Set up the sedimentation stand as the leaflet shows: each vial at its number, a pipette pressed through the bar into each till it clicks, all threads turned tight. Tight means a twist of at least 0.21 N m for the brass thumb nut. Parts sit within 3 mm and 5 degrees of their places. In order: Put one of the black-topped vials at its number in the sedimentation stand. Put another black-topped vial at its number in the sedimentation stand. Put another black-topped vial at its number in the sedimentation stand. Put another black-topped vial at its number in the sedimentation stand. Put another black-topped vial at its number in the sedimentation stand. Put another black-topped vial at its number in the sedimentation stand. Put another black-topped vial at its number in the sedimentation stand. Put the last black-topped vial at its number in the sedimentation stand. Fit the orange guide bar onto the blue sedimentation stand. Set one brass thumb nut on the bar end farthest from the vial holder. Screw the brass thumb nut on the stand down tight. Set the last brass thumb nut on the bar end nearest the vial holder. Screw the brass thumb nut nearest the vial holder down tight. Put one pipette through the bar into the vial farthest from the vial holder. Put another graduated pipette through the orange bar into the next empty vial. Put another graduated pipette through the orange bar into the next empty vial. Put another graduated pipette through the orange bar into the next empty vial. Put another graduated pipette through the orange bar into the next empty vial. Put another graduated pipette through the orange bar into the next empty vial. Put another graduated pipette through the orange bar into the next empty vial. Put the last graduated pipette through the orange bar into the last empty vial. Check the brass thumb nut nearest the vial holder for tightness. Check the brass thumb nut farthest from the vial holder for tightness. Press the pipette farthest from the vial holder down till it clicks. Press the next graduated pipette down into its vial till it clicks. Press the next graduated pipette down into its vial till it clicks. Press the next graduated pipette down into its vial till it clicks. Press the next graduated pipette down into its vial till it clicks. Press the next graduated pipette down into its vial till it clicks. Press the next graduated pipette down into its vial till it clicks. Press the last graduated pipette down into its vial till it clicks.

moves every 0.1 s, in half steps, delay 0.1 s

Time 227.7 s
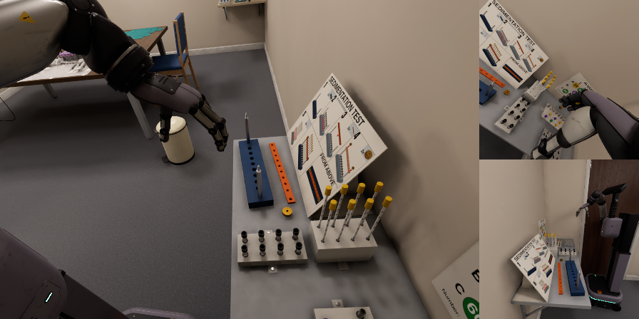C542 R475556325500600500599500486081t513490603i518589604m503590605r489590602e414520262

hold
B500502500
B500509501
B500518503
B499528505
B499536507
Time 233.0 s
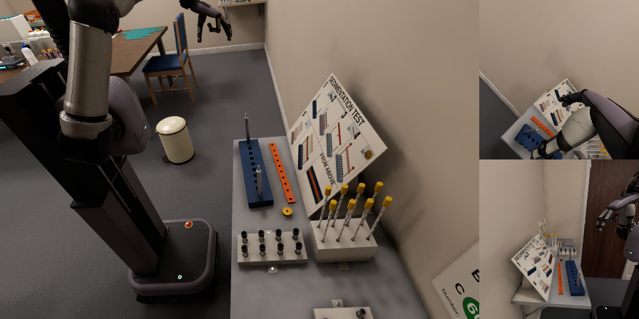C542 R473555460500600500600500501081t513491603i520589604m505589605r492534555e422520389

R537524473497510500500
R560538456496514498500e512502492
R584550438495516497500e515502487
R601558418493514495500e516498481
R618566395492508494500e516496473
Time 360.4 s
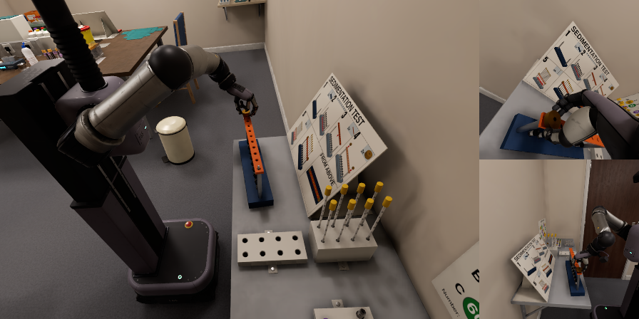C542 R494614438500600500599500486030t511518604i521561605m505561605r492534549e458545368

R497498500502392499500i499498500m500499500e511520409
Rt501508498i499496499m500497499r500500503
Rt500501500i500499500m500499500r500500502
R497498503500500500500t500504499i500496499m500497499r499500500
R497498503500544500500t500509498i499493499m500496499r500501498
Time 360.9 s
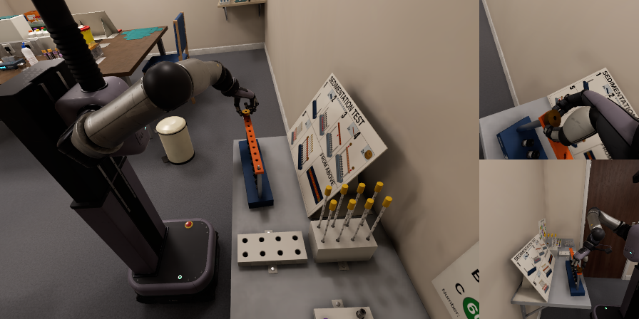C542 R494614438500600500591500541025t513521604i520560605m505559605r492534554e460548357

R498498501500588500500t500512497i499492498m500495498r500500497e492482573
R498498501500622500500
R498498501499640498500m500495499r500500498e488496618
R497498500499648498500t503511497r500500498
R497498500499650498500t503512497r500500498e488526621
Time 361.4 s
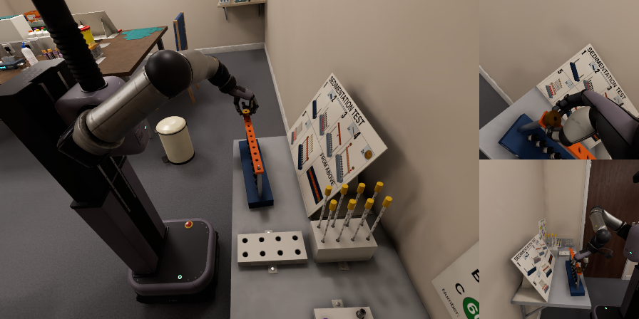C542 R494614438499600500600501492023t511522604i520558605m505557604r492534552e458545369

R497498500499650498500t503508498i499496499m500497499r500500498
R497498500499642498500t502506499i500497500m500498500e489552604
R497498500499606498500t500502500i500499500m500499500r500501500
R497498500499558498500t499500500i500501500m500501500r500500501
R497498500499486498500t500498500i500502500m500502500
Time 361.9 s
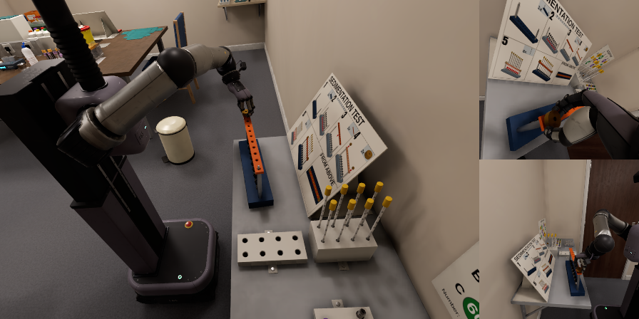C542 R494614438500600500548500412025t511520604i520558605m506557605r492534550e456553391

R497498500500424500500i500503500m500503500e505468451
R499498498500380500500
R499498498500358500500t501499500i500501500r500500501e512458392
R499498498500350500500m500501500r500500502
R497498500500346500500t500499500e515484371
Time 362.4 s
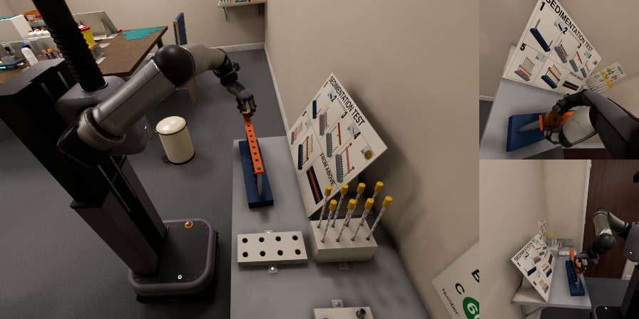C542 R494614438500600500586500449030t512518604i520561605m506560605r492534551e457546378

R496498501500346500500
R496498501500354500500t501504500i500496500m500496500r500500504e515518373
R497498500502392499500t501504500i500499500m500498500r500500503
Rt501508499i499497500m500497499r500500501
R498498501502474499500t501511497i499495498m499495498r500500498
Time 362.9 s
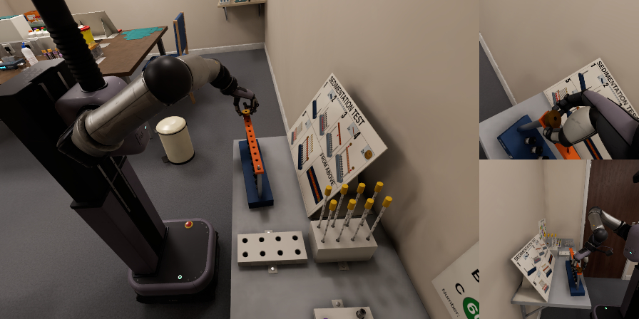C542 R494614438499600499595501531027t512520604i520559605m506559605r492534555e459547359

R497498503500500500500t501509498i499495499m500496499
R497498503500544500500t500510498i500494499m500495499r500500498
R497498503500588500500r500500498e492482573
R497498503500624500500t501510498i499493499r500500498
R497498503499640498500t502511497m500494498r500500498
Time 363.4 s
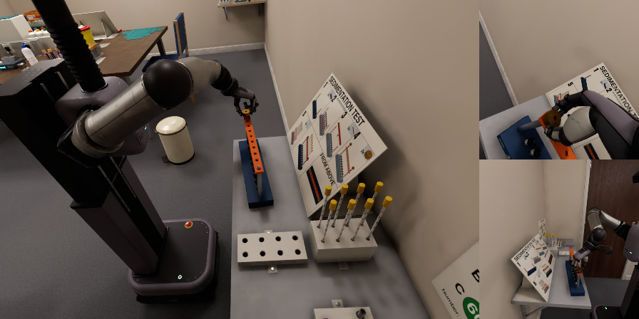C542 R494614438499600500596500527023t511522604i520559605m505558605r492534552e459546360

R498498501499648498500t503511497r500500498e486510625
R498498501499650498500r500500498
R498498501499652498500t504512497r500500498e490544617
R497498500499644498500
R496498501497608500500
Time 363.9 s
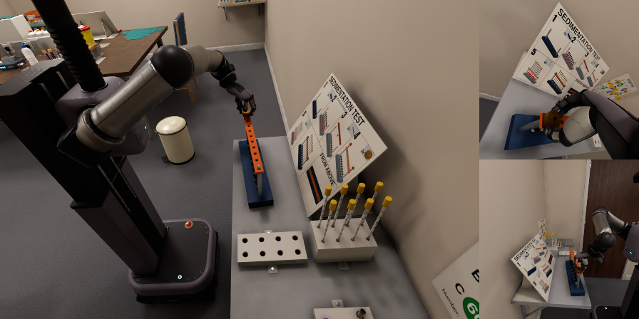C542 R494614438499600501579501438023t511521604i520557605m506557605r492534549e457548382

Rm499496499r500501499
hold
hold
R499498498500504500500
Rr500501499
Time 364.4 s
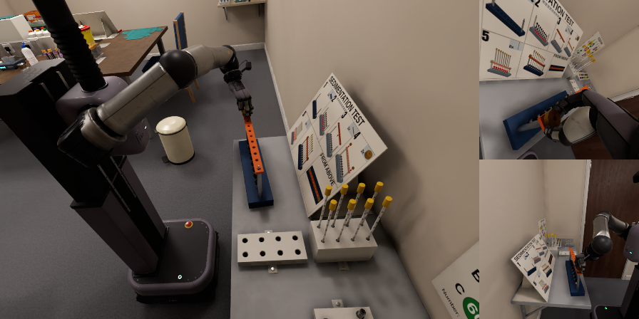C542 R494614438499600500542500409023t512522604i520558605m505557605r492535548e456553392

hold
Rt502509498i499495499m500497499
Rt501503500i500498500m500499500
R500498500500496500500t500499500i500501500m500501500r500499501
R502498499500458500500t500498500i500502500m500502500e505482472
R502500499502414499500t500497500i500504500m500504500
R500498500502376499500i500503500m500503500e511454411
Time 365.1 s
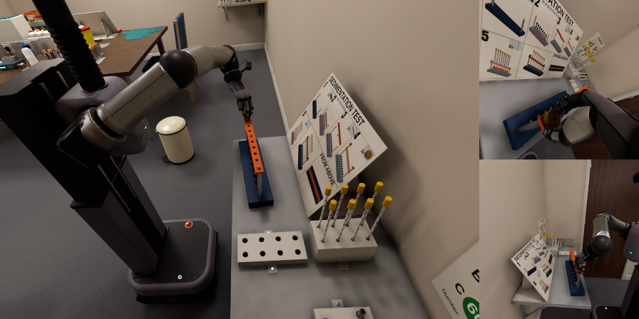C542 R494614438499600500549500413027t512519604i520559606m505558605r492535548e456551389

R499498498500358500500
R496498498500350500500e513470380
R496498501500348500500
R496498501500346500500e515502368
R496498501500354500500t501505500i500495500m501496500r500499508
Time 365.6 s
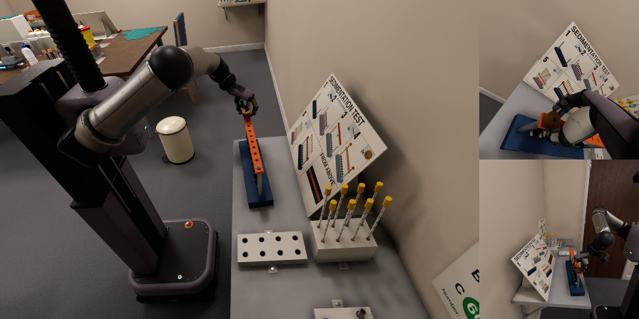C542 R494614438500600500597500477031t512517605i520562606m505561605r492535548e458546373

R497498500502392499500i500497500m501499500r500499507
Rt501509498i500495499m500497499r500500505
R498498501502474499500t500502500i500498500m500499500r500500502
R498500501500502500500t500506499i499495499m500497499
R498500501500544500500t500510498i499493499m500495499r500500498e497492534
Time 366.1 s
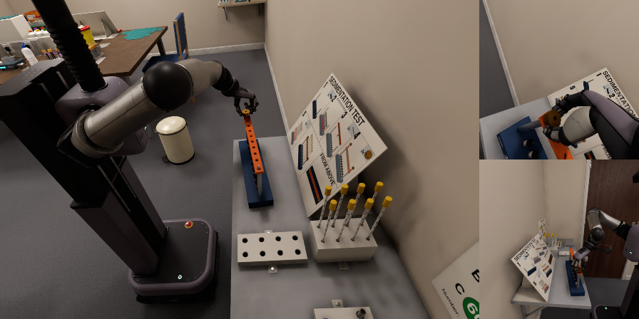C542 R494614438500600500591500542026t513521604i520559606m505559605r492534555e459547357

R498500501500588500500t500513497i499493498m500494498
R498498501499622498500i499492498m500494498e491486603
R498498501499640498500r500500498
R498498501499648498500t502513497r500500498
R497498500499650498500r500500498e487526622
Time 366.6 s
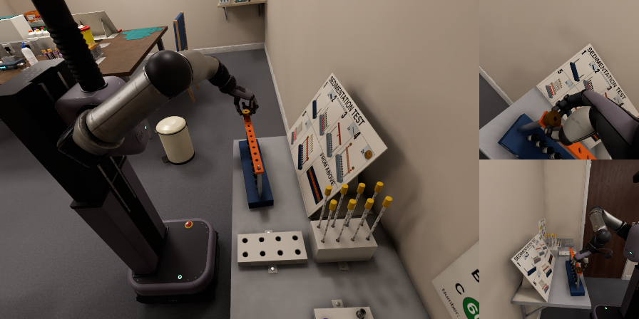C542 R494614438499600500600501492023t512522604i520557605m505557605r492534552e458545369

R497498500499650498500
R497498500499642498500t502510498i499496499m500496499r500500499
R497498500499608498500t501503500i500499500m500499500e493546575
R497498500499558498500t500499500i500501500m500501500r500500501
R499498498499486498500t500498500i500502500m500502500
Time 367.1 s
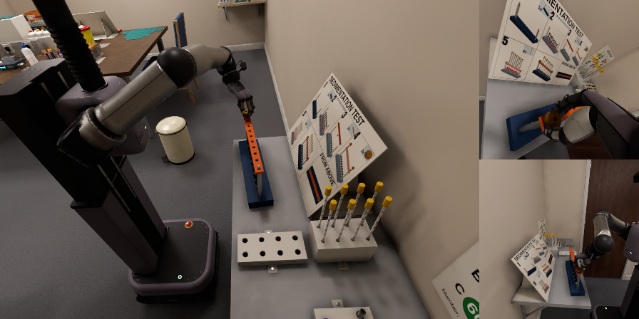C542 R494614438500600500552500415024t511521605i520557605m505557605r492534550e456552390

R499498498500422500500t500497500i500503500m500503500e505468448
R499498498500380500500i500503500m500503500
R497498497500358500500t500498500m500502500e512456392
R496498498500350500500
R496498501500346500500r500500501e515484371
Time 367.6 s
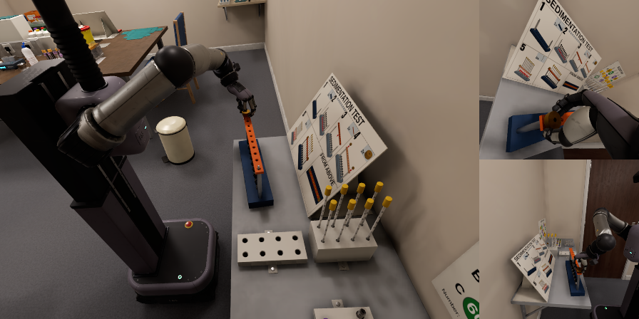C542 R494614438500600500580500441031t511517605i520561605m505561605r492534551e457548382

R496498501500346500500
R496498501500354500500t501505500i500495500m500497501r500500504
R497498500502392499500t502506499i499498500m500499500
Rt502510498i499496499m500497499r500500501
R498498501502474499500t501502500i500498500m500499500r500500501
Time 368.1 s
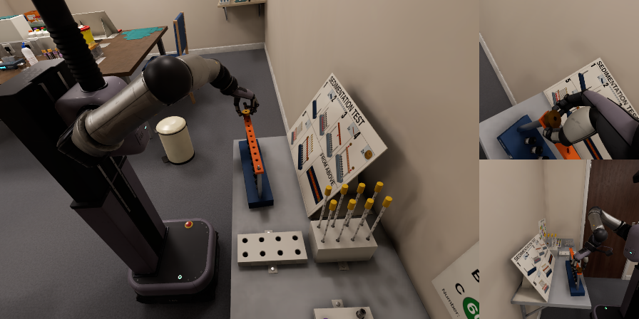C542 R494614438500600500593500536026t512521605i520560606m505559605r492534555e459547358

R498498501500500500500t500505499i500495499m500497499e503506497
R498498501500544500500t500510498i500493499m500495499r500500498e499494533
R498500501500588500500t500513496i499492498m500494498
R498500501500624500500t500512497e489486604
R498498501499642498500t502512497i499492498r500500498
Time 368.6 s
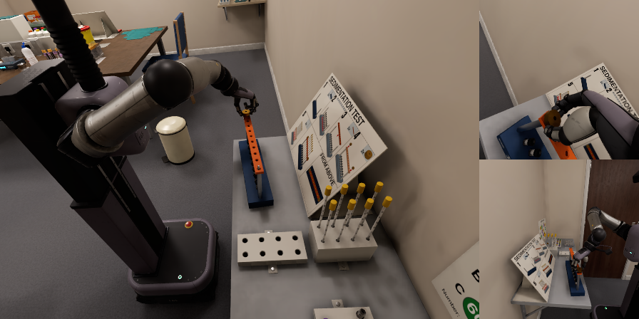C542 R494614438499600500598501519023t511522604i520558605m505557605r492534553e459546364

R498498501499648498500r500500498e486510625
R498498501499650498500t503511497i499494499m500496499r500500498
R497498500499650498500t503509498i499496499m500497499r500500498e489542615
R497498500499642498500t502508499m500498500
R497498500499606498500t501503500i500499500m500499500r500500501
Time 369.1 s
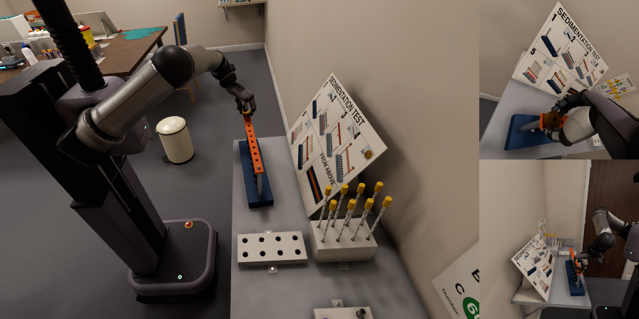C542 R494614438499600500578501437023t511521604i520557605m505557604r492534551e457548383

R497498500499558498500t500500499i500501500m500501500
R497498500500486500500t500499500i500502500m500502500e502496490
R499500498500424500500t501497500i500504500m500504500
R499498498500380500500m500503500e511456414
R499498498500358500500i500502500m500501500
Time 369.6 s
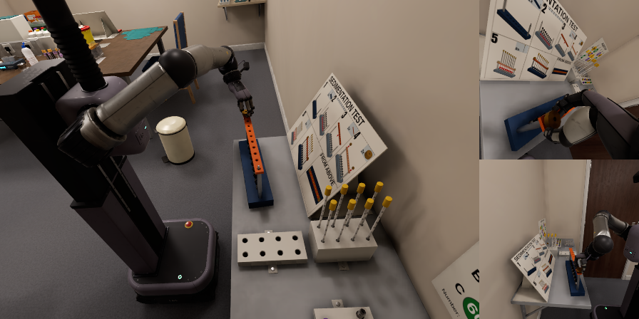C542 R494614438500600500561500421029t511518604i521560605m506560605r492534551e456550386

R497498500500348500500e513468380
R496498501500346500500
R496498501500346500500m500501500r500500502e515502368
R496498501500354500500t501505500i499496500m500497500r500500504
R497498500502392499500t502505499i499498500m500499500
